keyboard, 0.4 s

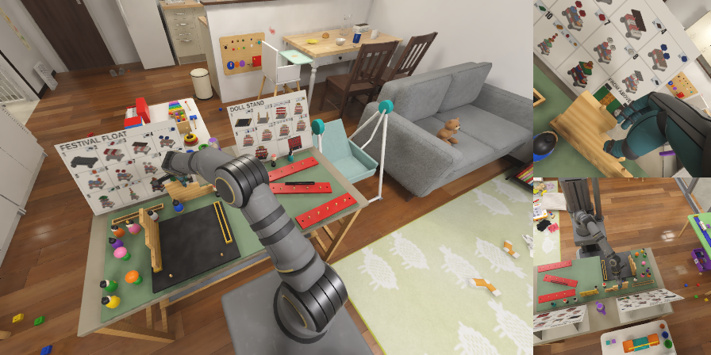R -332 610 528, 0 100 0, -42 0 91, 30, tips 13 18 105, 18 60 106, 3 61 106. Base. Camera 728, 0 74 67, 100 0 0

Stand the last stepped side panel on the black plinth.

> f21 s1 x1
